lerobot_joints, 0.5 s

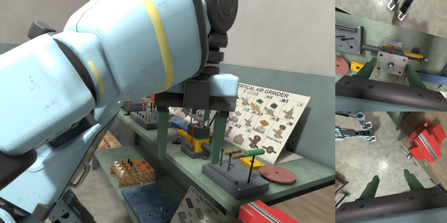R joints 153 78 -89 122 -64 116 -40, 344 -382 258, -1 -1 -100, 100 0 -1, 68. L joints 140 53 -95 120 -73 94 -84, 427 228 167, 0 0 -100, -49 87 0, 77. Torso joints 387. Base. Camera 314 -738 407, -2 97 -24, 100 3 7
{"right_j1.pos": 153.3, "right_j2.pos": 78.0, "right_j3.pos": -89.2, "right_j4.pos": 121.8, "right_j5.pos": -63.8, "right_j6.pos": 115.5, "right_j7.pos": -40.1, "right_grip.pos": 62, "left_j1.pos": 139.6, "left_j2.pos": 52.6, "left_j3.pos": -95.4, "left_j4.pos": 119.6, "left_j5.pos": -73.4, "left_j6.pos": 93.6, "left_j7.pos": -83.9, "left_grip.pos": 70, "t1.pos": 386.9, "forward.pos": 0.0, "left.pos": 0.0, "turn_left.pos": 0.0}

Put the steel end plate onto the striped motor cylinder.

{"right_j1.pos": 153.3, "right_j2.pos": 78.0, "right_j3.pos": -89.2, "right_j4.pos": 121.8, "right_j5.pos": -63.8, "right_j6.pos": 115.5, "right_j7.pos": -40.1, "right_grip.pos": 62, "left_j1.pos": 139.0, "left_j2.pos": 52.7, "left_j3.pos": -95.6, "left_j4.pos": 119.8, "left_j5.pos": -74.2, "left_j6.pos": 93.2, "left_j7.pos": -83.9, "left_grip.pos": 61, "t1.pos": 387.0, "forward.pos": 0.2, "left.pos": 0.0, "turn_left.pos": 0.0}
